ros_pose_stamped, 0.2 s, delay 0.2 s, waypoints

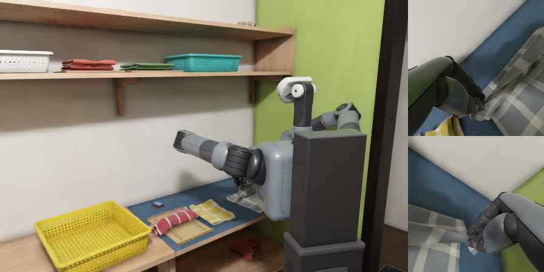R 649 -129 115, 9 2 -100, 96 25 9, 0, tips 16 37 124, 24 51 125, 6 50 125, -13 48 121. L 520 64 111, 8 3 -100, -95 -31 -8, 0, tips 15 -37 125, 24 -50 125, 6 -49 125, -13 -47 121. Base. Camera -868 504 663, 96 -17 -20, -18 -98 -2
right_pose: {position: {x: 0.6489, y: -0.1286, z: 0.1151}, orientation: {x: 0.613, y: 0.789, z: 0.034, w: 0.032}}
right_gripper: {position: 0.0000}
right_thumb: {thumb_x: 0.0158, thumb_y: 0.0368, thumb_z: 0.1237}
right_index: {index_x: 0.0238, index_y: 0.0506, index_z: 0.1248}
right_middle: {middle_x: 0.0056, middle_y: 0.0502, middle_z: 0.1247}
right_ring: {ring_x: -0.0126, ring_y: 0.0478, ring_z: 0.1211}
left_pose: {position: {x: 0.5201, y: 0.0637, z: 0.1106}, orientation: {x: -0.809, y: 0.587, z: -0.022, w: 0.036}}
left_gripper: {position: 0.0000}
left_thumb: {thumb_x: 0.0152, thumb_y: -0.0371, thumb_z: 0.1245}
left_index: {index_x: 0.0237, index_y: -0.0497, index_z: 0.1247}
left_middle: {middle_x: 0.0056, middle_y: -0.0487, middle_z: 0.1246}
left_ring: {ring_x: -0.0126, ring_y: -0.0475, ring_z: 0.1209}
base: {forward: 0.0000, left: 0.0000, turn_left: 0.000}

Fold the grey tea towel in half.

right_pose: {position: {x: 0.6241, y: -0.1469, z: 0.0953}, orientation: {x: 0.607, y: 0.793, z: 0.033, w: 0.029}}
right_thumb: {thumb_x: 0.0191, thumb_y: 0.0564, thumb_z: 0.1166}
right_index: {index_x: 0.0227, index_y: 0.0369, index_z: 0.1192}
right_middle: {middle_x: 0.0056, middle_y: 0.0447, middle_z: 0.1219}
right_ring: {ring_x: -0.0131, ring_y: 0.0485, ring_z: 0.1211}
left_pose: {position: {x: 0.4930, y: 0.0446, z: 0.0917}, orientation: {x: -0.809, y: 0.587, z: -0.021, w: 0.036}}
left_gripper: {position: 0.0001}
left_thumb: {thumb_x: 0.0194, thumb_y: -0.0589, thumb_z: 0.1165}
left_index: {index_x: 0.0228, index_y: -0.0369, index_z: 0.1194}
left_middle: {middle_x: 0.0056, middle_y: -0.0426, middle_z: 0.1218}
left_ring: {ring_x: -0.0122, ring_y: -0.0471, ring_z: 0.1207}
base: {forward: 0.0001, left: 0.0000, turn_left: 0.000}
